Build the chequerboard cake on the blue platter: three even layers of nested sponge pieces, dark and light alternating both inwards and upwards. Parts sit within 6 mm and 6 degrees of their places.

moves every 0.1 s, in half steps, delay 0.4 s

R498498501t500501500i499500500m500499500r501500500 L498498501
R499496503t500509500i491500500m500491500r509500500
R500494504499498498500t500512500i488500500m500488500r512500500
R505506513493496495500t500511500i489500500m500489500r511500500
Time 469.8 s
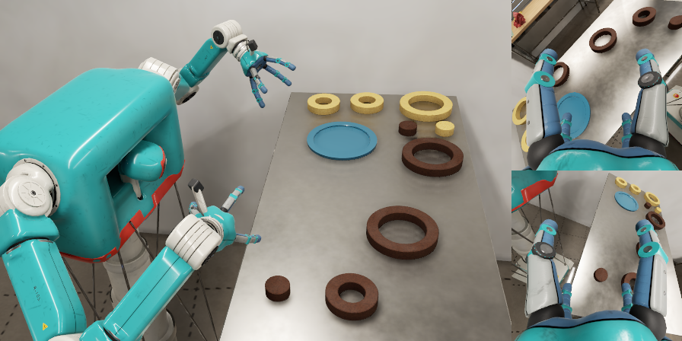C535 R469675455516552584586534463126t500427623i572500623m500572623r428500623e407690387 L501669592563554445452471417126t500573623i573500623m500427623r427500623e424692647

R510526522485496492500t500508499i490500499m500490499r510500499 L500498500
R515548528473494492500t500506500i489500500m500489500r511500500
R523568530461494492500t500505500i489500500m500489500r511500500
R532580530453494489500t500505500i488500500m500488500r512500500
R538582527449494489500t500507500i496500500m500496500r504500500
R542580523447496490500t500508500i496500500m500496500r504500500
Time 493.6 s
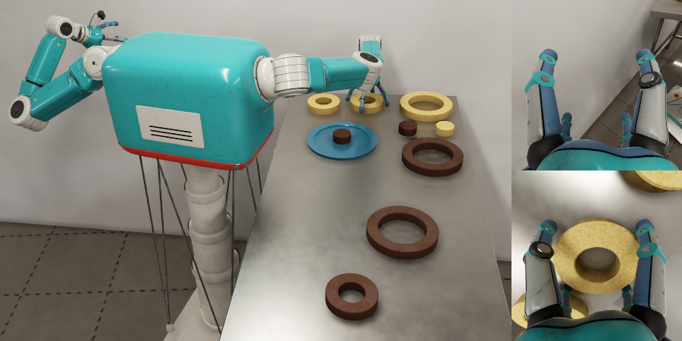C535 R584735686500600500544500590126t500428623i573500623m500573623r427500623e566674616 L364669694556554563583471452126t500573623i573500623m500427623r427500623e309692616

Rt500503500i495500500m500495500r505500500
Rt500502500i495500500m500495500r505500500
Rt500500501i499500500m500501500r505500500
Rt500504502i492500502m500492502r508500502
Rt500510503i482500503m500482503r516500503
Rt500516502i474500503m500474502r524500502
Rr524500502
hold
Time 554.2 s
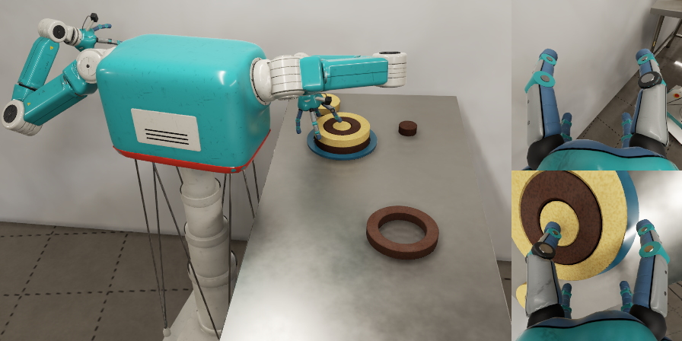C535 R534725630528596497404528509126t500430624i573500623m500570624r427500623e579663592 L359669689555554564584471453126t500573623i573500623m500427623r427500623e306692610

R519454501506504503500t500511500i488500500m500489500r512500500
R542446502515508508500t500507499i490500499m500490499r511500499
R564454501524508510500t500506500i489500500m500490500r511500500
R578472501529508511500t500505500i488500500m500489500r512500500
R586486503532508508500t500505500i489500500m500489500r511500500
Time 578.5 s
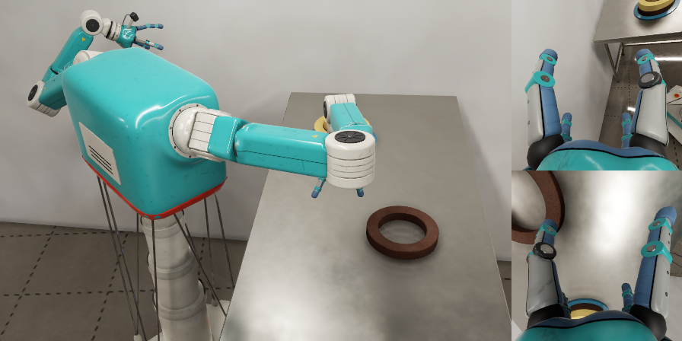C535 R537710531500600501432499573126t500427623i591500613m500572623r410500614e531645459 L400669681579554527548471417126t500573623i573500623m500427623r427500623e314692641

R540520478496490484500t500512500i506500495m500487500
R550526475494486476500t500511500m500488500
R558530473488484477500t500508500m500489500
R562532471482484480500t500506500m500488500
R556532474481486485500t500505500m500488500
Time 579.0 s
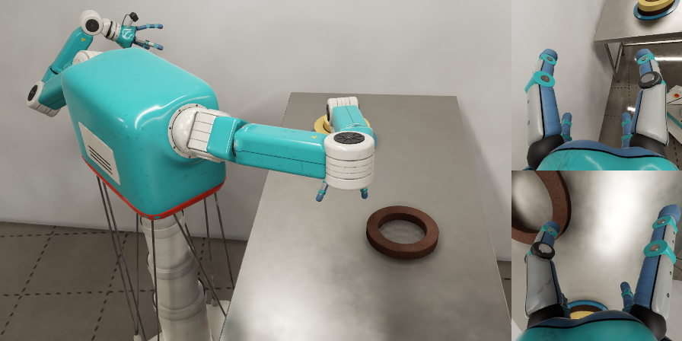C535 R541712529503600500429502570119t500433624i594500611m500566623r408500613e531645458 L400669681579554527548471417126t500573623i573500623m500427623r427500623e314692641

R545532478482488492500t500505499m500488500
R531526485486492496500t500507499m500488500
R518520490493494499500t500508500m500488500
R507510496497496499500t500509500m500488500
Rt500508500m500489500
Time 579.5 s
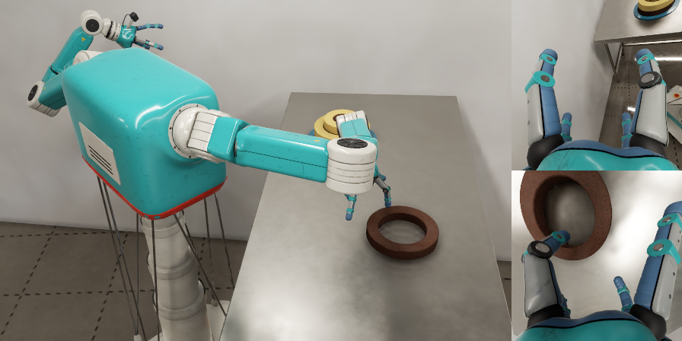C535 R556721522521597489422524558089t500445624i596500609m500548623r408500612e531649459 L400669681579554527548471417126t500573623i573500623m500427623r427500623e314692641

Rt500508500m500495500
R499498498t500512500m500495500
Rt500512500
Rt500501499m500496499
Rt500504498i499500501m500490497r497500498
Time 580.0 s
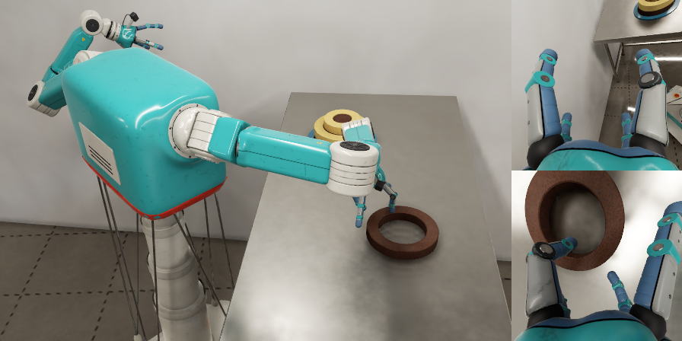C535 R560725521523596485420528554061t500457623i596500609m500532623r408500612e533652461 L400669681579554527548471417126t500573623i573500623m500427623r427500623e314692641

Rt500502499i500500499m500498499r496500496
Rt500509499i499500501m500492498r498500498
Rt500512497i496500503m500488495r502500501
R500500500t500500501i502500498m500505501r498500498
R499510503t500497502r498500498
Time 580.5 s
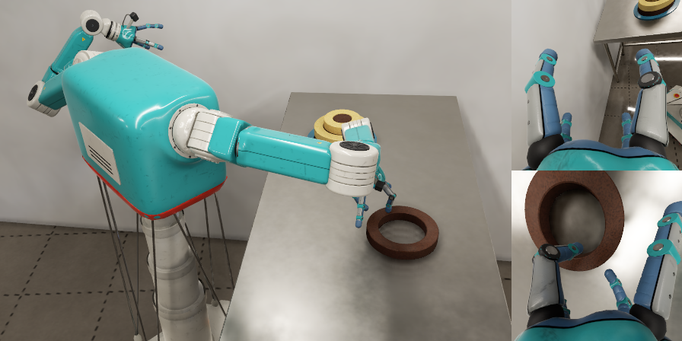C535 R560725520523596485420528554044t500467622i596500609m500525622r407500611e532652461 L400669681579554527548471417126t500573623i573500623m500427623r427500623e314692641

R500524504i503500497m500511504
R501538502
R500544500
R498536501
R498522501
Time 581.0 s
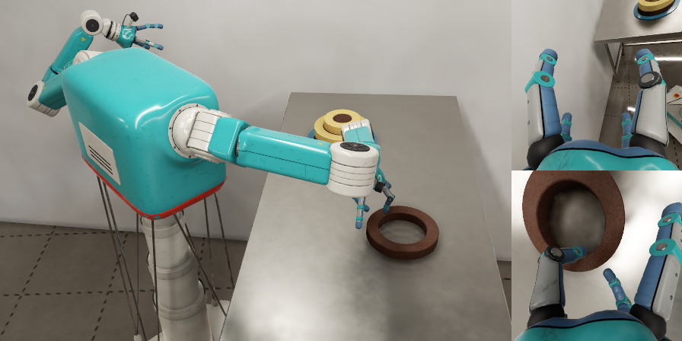C535 R560727521523596485420528554040t500472623i595500609m500525622r405500609e533652461 L400669681579554527548471417126t500573623i573500623m500427623r427500623e314692641

R497510499
hold
hold
hold
Rt500505500m500495500
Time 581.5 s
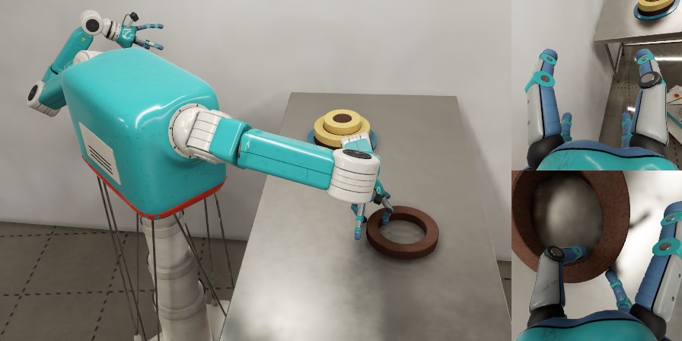C535 R560736521523596485420528554044t500471623i596500608m500528623r404500608e533658463 L400669681579554527548471417126t500573623i573500623m500427623r427500623e314692641

hold
Rt500505500m500494500
Rt500505500m500494500
Rt500505500m500494500
Rt500505500m500494500
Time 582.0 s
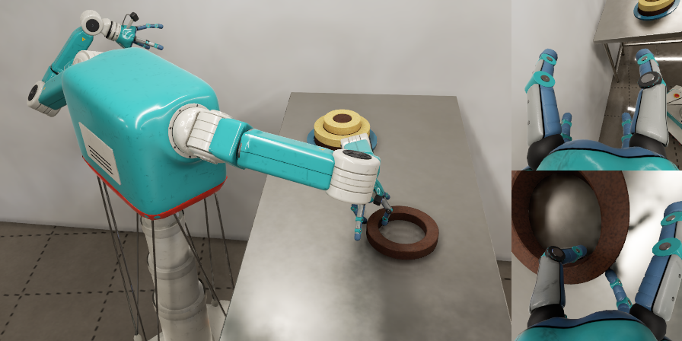C535 R560736521523596485420528554040t500473623i596500608m500527623r404500608e533658463 L400669681579554527548471417126t500573623i573500623m500427623r427500623e314692641

Rt500501500m500494500
R500498500t500504498m500494497r500500501
Rt500511495i498500502m500485492r502500502
Rt500518491i496500503m500477486r505500504
Rt500518491i495500504m500476486r505500504
